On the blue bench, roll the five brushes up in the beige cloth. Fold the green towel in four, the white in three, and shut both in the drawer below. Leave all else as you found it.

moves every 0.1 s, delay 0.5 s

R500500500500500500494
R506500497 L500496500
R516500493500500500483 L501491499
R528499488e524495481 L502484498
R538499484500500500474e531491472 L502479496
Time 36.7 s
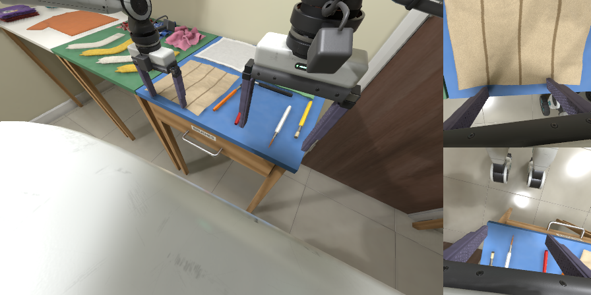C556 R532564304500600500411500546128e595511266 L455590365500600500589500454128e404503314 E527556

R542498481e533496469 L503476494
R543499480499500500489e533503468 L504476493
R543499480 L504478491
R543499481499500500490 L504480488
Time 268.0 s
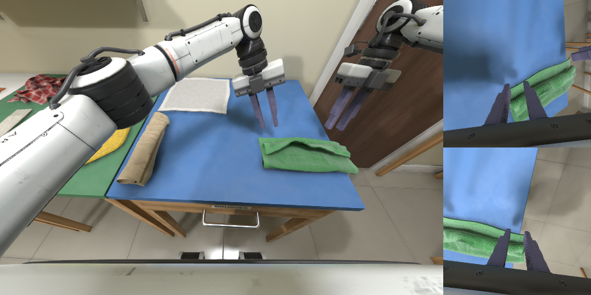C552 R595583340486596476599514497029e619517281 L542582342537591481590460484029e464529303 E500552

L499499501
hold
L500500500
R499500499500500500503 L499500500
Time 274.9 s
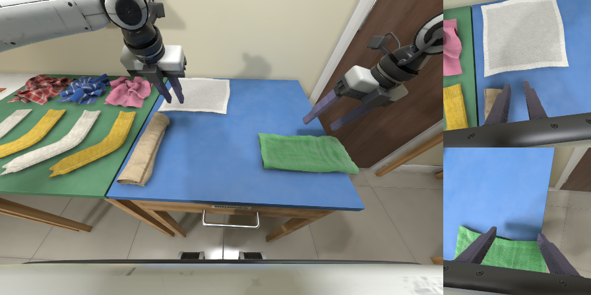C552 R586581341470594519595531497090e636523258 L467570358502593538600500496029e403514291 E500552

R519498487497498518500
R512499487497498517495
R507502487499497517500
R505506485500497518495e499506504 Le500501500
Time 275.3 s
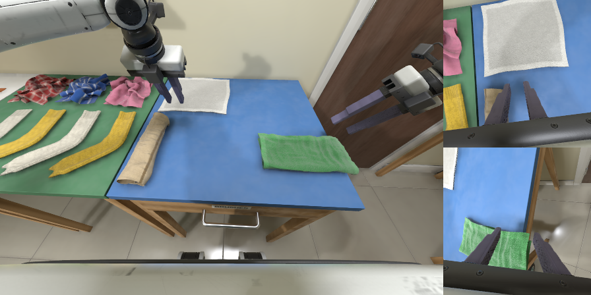C552 R600580337446583514584555497071e638528251 L467570358502593538600500496029e403514291 E500552

R504512483499498518500
R503515483499498518496
R502517484499498518500
R501518486500498517500
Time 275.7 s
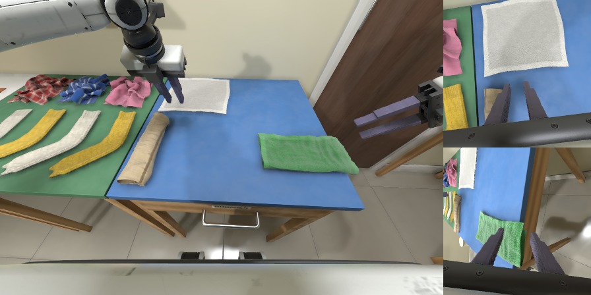C552 R608579331426566510566575497059e638531252 L467571358502593538600500496029e404514291 E500552

R496517489500498516500
R491514492500499514500
R487510495500499510500
R487507497500500507500
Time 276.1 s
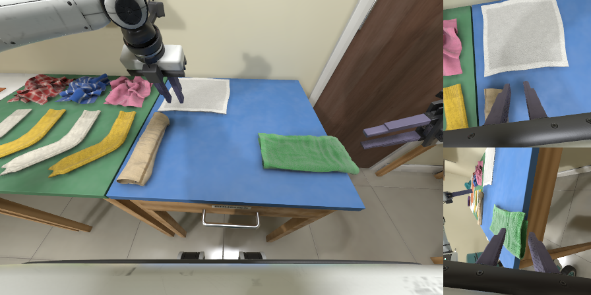C552 R610584324410543507543590498050e637536256 L467570358502593538600500496029e404514291 E500552

R491504499
hold
hold
hold
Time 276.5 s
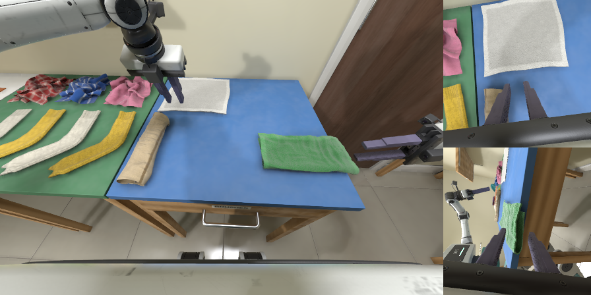C552 R607591319402522505522598499050e634545260 L467570358501593538600500496029e404514291 E500552

R496500500
R492500500
R489501501
R487501501
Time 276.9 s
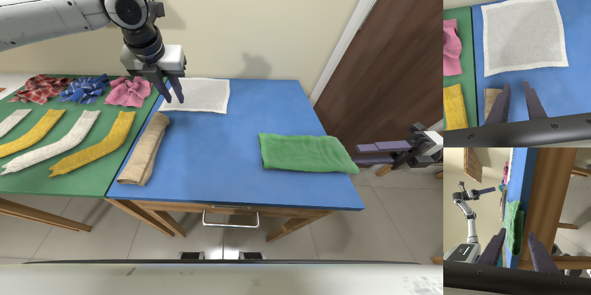C552 R604592319402517505517599499050e634546260 L467570358501593538600500496029e404514291 E500552

R486501501
R487501500
R490501500
R493500501
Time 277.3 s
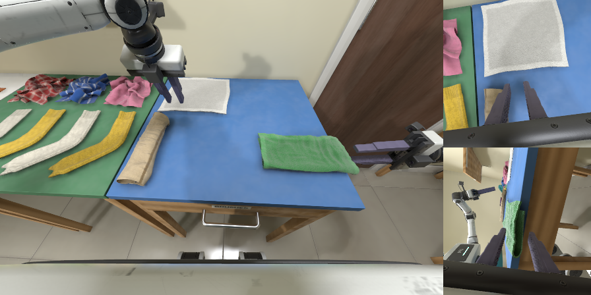C552 R602592319402517505517598499050e635545258 L467570358501593538600500496029e404514291 E500552

hold
R499500500
R500500500
hold
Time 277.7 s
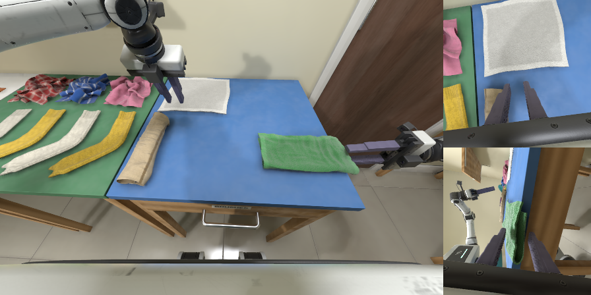C552 R596593319402517505517598499050e636544256 L467570358501593538600500496029e404514291 E500552

R500500500500500500490
R500499500
R500499500500500500482
R500499500
